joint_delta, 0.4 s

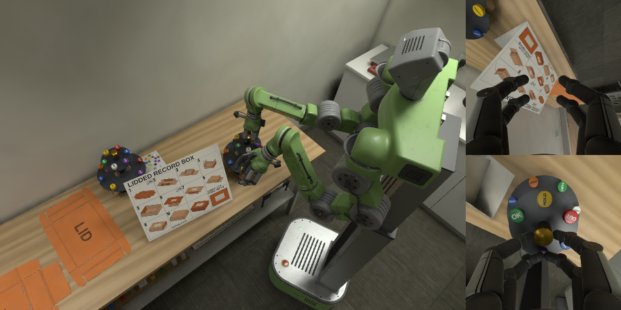R joints -22 0 88 19 53 -139 157, 517 -21 223, -1 0 -100, 13 -99 0, 27, tips 17 -21 146, 18 22 146, -18 8 142, -18 -7 141. L joints -9 -36 71 107 94 150 54, 438 238 310, 47 30 -83, -55 84 0, 46, tips 19 31 147, 18 -31 146, -18 -31 147, -18 31 146. Torso joints 766. Base. Camera 174 880 1324, 27 -55 -79, -88 -48 4

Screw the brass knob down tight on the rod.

R516510449569544443127514t501492500i500507500m500517505r500481505 L500496511494499501498499t500499500i500500500m500500500r500500500 T497 B500500500
